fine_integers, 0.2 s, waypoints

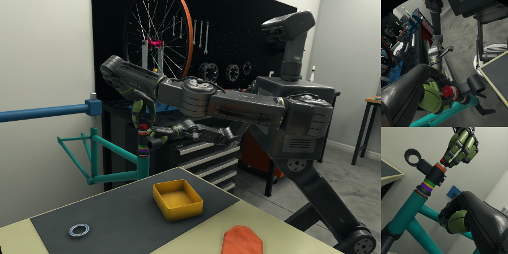R 526 -95 17, 63 36 -69, 61 33 72, 0, tips 14 42 124, 21 51 126, 4 50 125, -12 51 122, -28 53 109. L 527 -6 147, 1 0 -100, 72 70 0, 32, tips 15 -24 124, 24 -71 126, 6 -71 126, -10 -40 66, -21 -39 59. Base. Camera 414 896 414, -6 -96 -28, -100 4 6
52605,-9470,1723,13154,22218,9528,0,1446,4182,12360,2129,5140,12570,428,5009,12510,-1227,5106,12181,-2782,5277,10939,52701,-638,14737,12155,28885,5,3195,1461,-2377,12428,2387,-7071,12559,643,-7074,12554,-955,-3992,6598,-2149,-3870,5943,0,0,0

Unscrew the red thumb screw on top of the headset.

52580,-9347,1748,13143,22226,9514,0,1528,4465,12329,2109,4836,12497,435,4935,12472,-1227,5125,12180,-2758,5352,10938,52738,-429,14775,12157,28844,166,3241,1447,-2374,12425,2384,-7045,12563,645,-7069,12558,-957,-4022,6519,-2113,-3906,5871,-18,-9,1
